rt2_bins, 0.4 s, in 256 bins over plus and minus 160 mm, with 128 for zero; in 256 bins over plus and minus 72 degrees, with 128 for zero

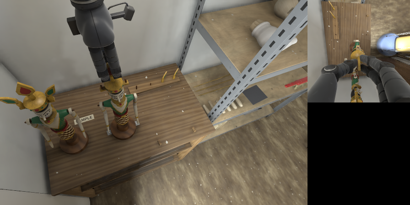R 850 -56 419, -11 -6 -99, -98 15 10, 1, tips 0 -12 176, 15 10 178, -15 12 178. Base. Camera 531 5 801, 41 -29 -87, -44 -89 9

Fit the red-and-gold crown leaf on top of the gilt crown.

0 128 127 126 128 128 128 255 128 128 128 128 128 128 128 128 128 128 128 128
